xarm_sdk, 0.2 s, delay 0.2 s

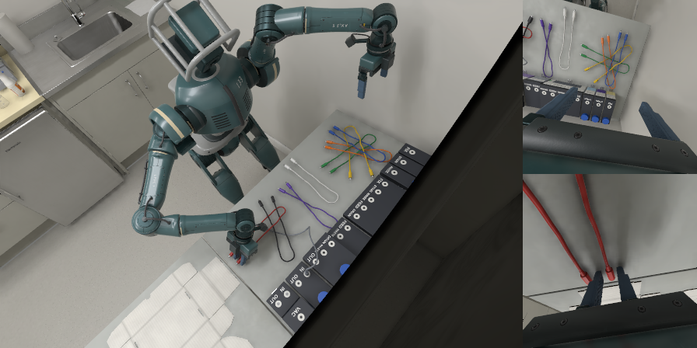R 428 -344 15, 2 -44 -90, 100 6 0, 25. L 478 323 372, 0 0 -100, 0 100 0, 110. Base. Camera 842 -365 1039, -50 27 -82, 69 70 -19
right.set_servo_cartesian([428.1, -343.5, 15.2, -180.0, 26.3, 93.2])
right.set_gripper_position(195)
left.set_servo_cartesian([477.8, 322.8, 372.4, 180.0, 0.1, 179.9])
left.set_gripper_position(850)
base.move(0.0, 0.0, 0.0)

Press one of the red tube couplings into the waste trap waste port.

right.set_servo_cartesian([428.1, -343.6, 12.2, -180.0, 26.2, 93.2])
right.set_gripper_position(1)
left.set_servo_cartesian([478.2, 322.5, 372.2, 180.0, 0.1, 179.9])
